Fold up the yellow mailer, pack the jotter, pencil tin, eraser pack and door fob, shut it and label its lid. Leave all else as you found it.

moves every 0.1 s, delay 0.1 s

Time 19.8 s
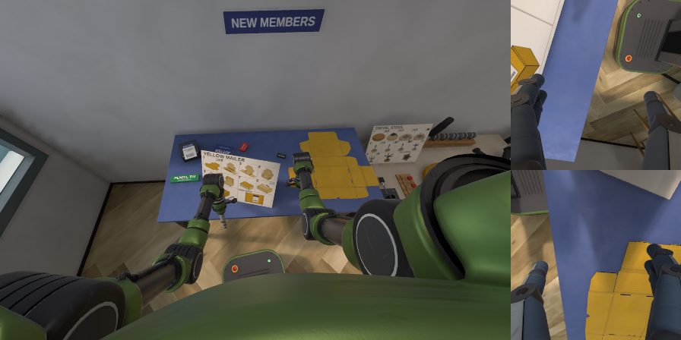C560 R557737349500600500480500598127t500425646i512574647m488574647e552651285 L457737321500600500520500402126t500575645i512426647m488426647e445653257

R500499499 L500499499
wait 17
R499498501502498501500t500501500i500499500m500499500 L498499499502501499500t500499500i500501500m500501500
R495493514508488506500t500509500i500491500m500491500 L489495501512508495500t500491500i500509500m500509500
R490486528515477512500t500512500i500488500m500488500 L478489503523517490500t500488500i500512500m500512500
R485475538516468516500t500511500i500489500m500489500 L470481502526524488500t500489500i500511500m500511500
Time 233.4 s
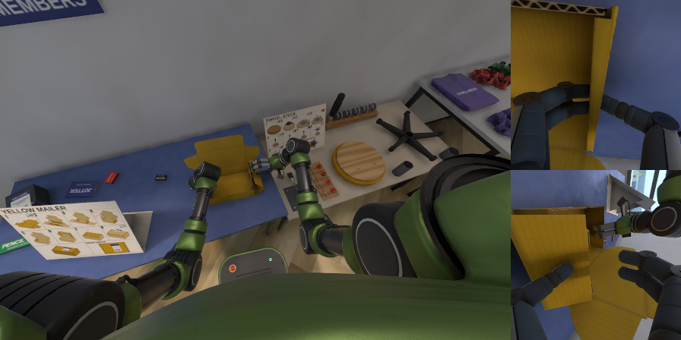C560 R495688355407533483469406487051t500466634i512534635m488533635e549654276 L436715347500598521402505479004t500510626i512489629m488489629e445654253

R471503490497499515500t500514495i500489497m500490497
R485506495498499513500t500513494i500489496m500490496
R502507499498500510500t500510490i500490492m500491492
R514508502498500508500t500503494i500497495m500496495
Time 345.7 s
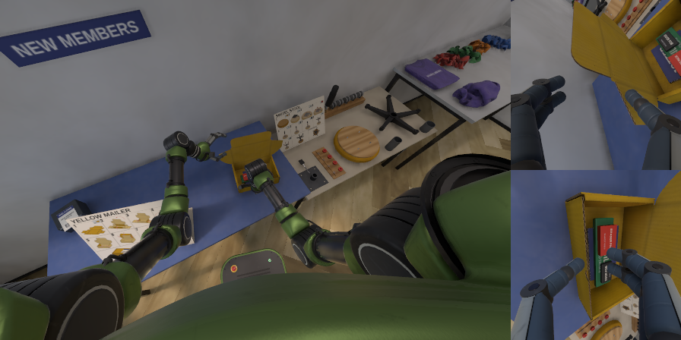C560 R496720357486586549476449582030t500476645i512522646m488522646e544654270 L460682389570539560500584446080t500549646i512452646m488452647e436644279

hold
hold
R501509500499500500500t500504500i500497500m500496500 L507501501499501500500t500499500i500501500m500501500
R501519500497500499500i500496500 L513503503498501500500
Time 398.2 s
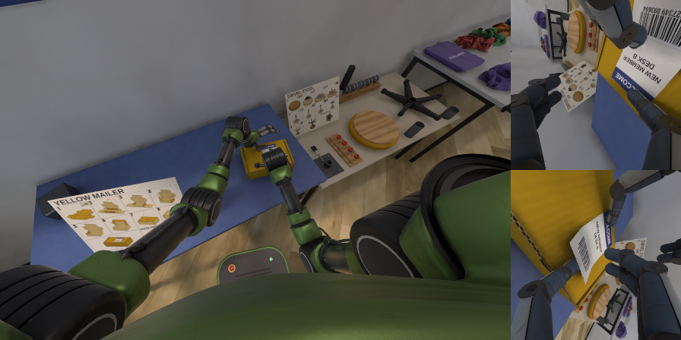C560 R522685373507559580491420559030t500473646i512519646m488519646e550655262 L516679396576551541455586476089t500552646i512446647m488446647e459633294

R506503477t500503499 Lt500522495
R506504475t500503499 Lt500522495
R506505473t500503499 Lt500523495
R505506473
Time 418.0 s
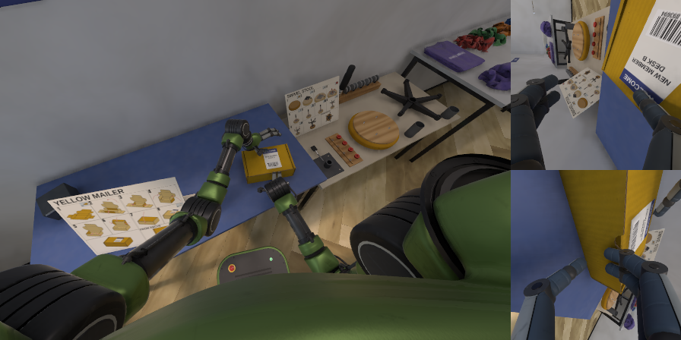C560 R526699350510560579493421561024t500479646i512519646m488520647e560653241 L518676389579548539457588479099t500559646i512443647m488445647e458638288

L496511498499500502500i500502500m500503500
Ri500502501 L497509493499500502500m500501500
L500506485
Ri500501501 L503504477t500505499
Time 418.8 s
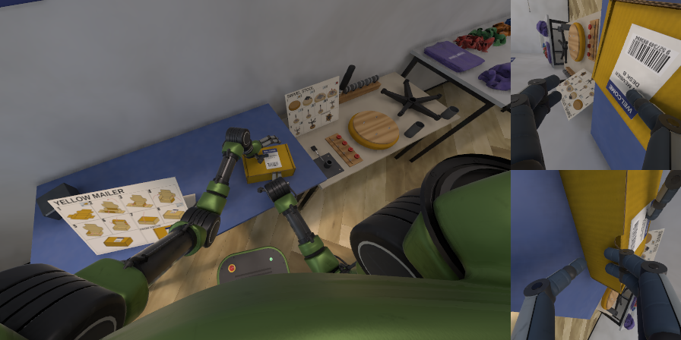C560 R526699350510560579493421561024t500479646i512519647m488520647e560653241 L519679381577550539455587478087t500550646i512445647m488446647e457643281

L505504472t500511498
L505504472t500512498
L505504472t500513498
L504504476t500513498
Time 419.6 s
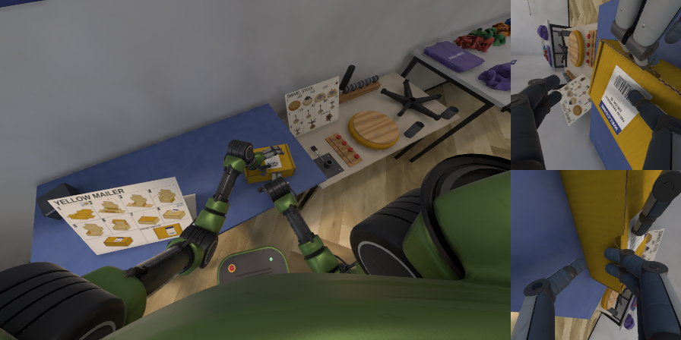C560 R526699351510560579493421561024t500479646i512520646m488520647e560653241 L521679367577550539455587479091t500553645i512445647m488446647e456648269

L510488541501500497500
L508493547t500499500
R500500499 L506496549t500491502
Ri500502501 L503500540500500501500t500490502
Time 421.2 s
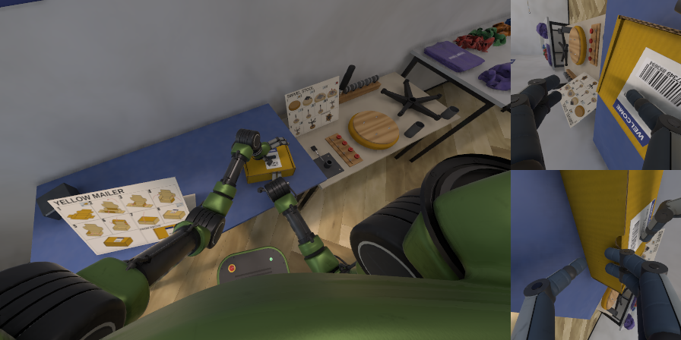C560 R526699350510560579493421561024t500479646i512520647m488520647e560653241 L528679377577550539455587479088t500550646i512445647m488446647e461643278

L505504471t500512498
L504504475t500513498
Lt500513498
R500494498 L497495494499500499500t500514498
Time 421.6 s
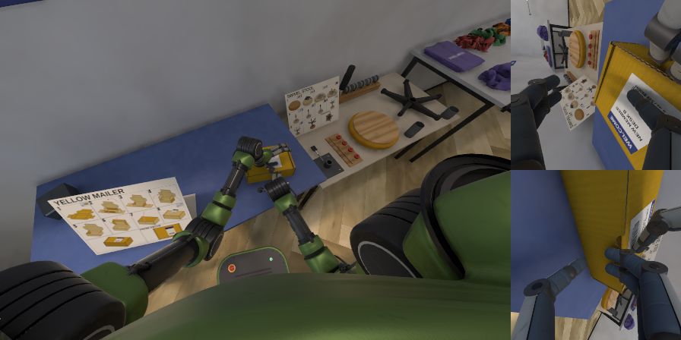C560 R526699350510560579493421561024t500479646i512520647m488520647e560653241 L530679369577550539455587479089t500552646i512445647m488446647e460646273

R500484496 L489478502500500497500t500514498
R501475494 L486471504t500513498
R501471492 L490477503501500497500t500503499
R501476493 Lt500493501
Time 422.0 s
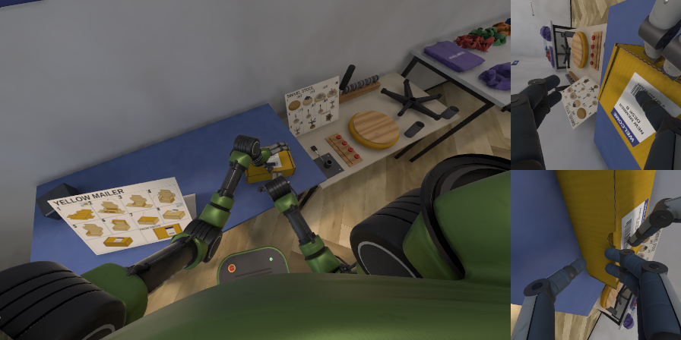C560 R526693349510560579493421561024t500479646i512520647m488520647e561653240 L527673370578548539457588479102t500565644i512445647m488446647e458646273

R500486495 L499497499t500491502
hold
Lt500496501
Lt500498500
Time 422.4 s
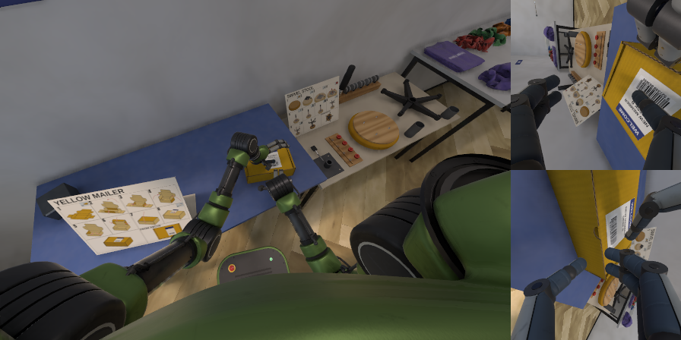C560 R526688348510560579493421561024t500479646i512520647m488520647e561653240 L526671370579547539458588479095t500557646i512445647m488446647e458646273

hold
R506496501t500492500i500508500m500508500 L494495496t500509500i500491500m500490500
R517489503t500484500i500516500m500517500 L484488491t500518500i500482500m500486501
R526483505t500477500i500523500m500524500 L474481486t500518500i500482500m500483500
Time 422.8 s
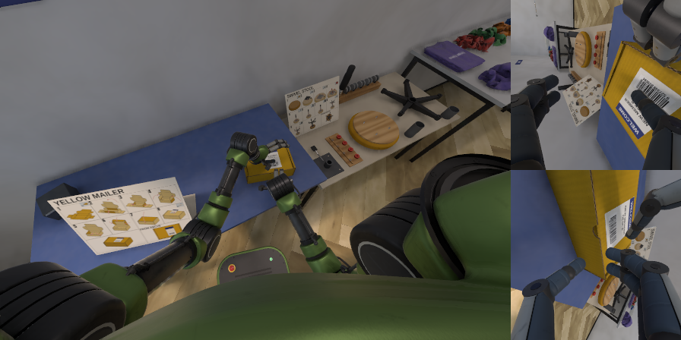C560 R529687348510560579493421561038t500472646i512526647m488526647e561653239 L524670369579547539458588479110t500564646i512437647m488438647e457647272

R531480505t500474500i500527500m500527500 L469478484i500489499m500488499
R532480505t500473499i500528499m500528499 L469477484
R532480506t500474499i500528499m500527499 L469477485
R532480506t500479500i500520500m500520500 L469478484m500499500
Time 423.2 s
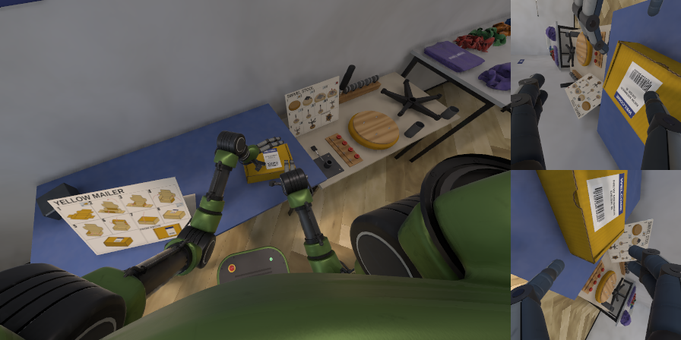C560 R539681350509560579493421561094t500444646i512555647m488555647e558653237 L515663364579547540458588479126t500575646i512426647m488427646e454649269

R532480506i500513500m500512500 L469478484
R532480506t500492500i500507500m500507500 L469478484
R532480506 L470477484
R526484504 L475482487
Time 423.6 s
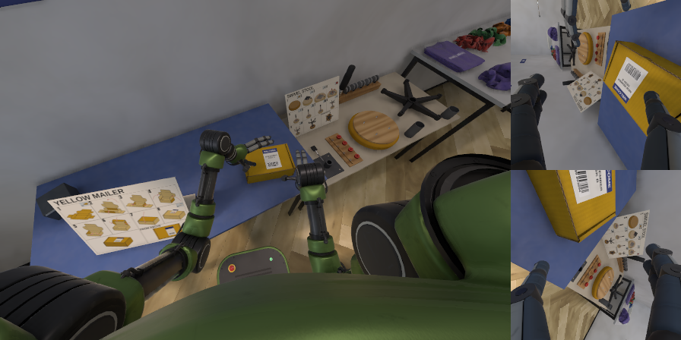C560 R552673353509560579493421561127t500425646i512574647m488573647e553653238 L502654358579547540458588479126t500575646i512426647m488426646e449651264

R515490502 L486489492
hold
hold
hold
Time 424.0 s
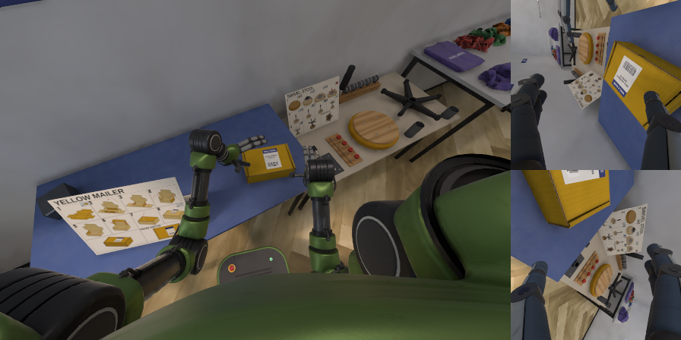C560 R556671354510560579493421561127t500425646i512574647m488574647e552654240 L499651356579547539458588479126t500575646i512426647m488426646e448651264

hold
L499499499
hold
hold
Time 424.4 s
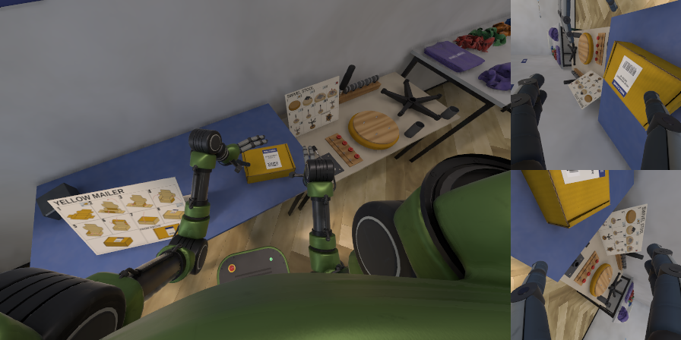C560 R556671354510560579493421561127t500425646i512574647m488574647e552654240 L499651356579547539458588479126t500575646i512426647m488426646e448651264

hold
hold
hold
hold
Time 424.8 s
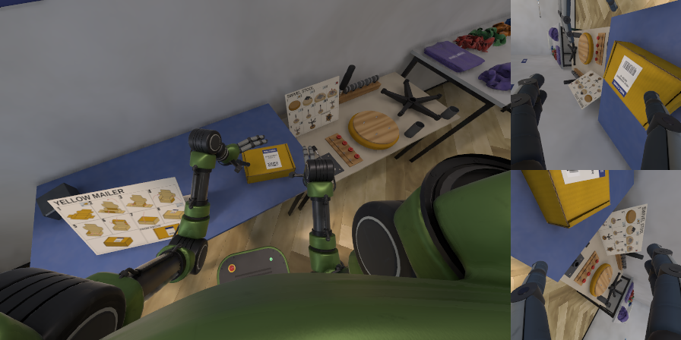C560 R556671354510560579493421561127t500425646i512574647m488574647e552654240 L499651356579547539458588479126t500575646i512426647m488426646e448651264

done
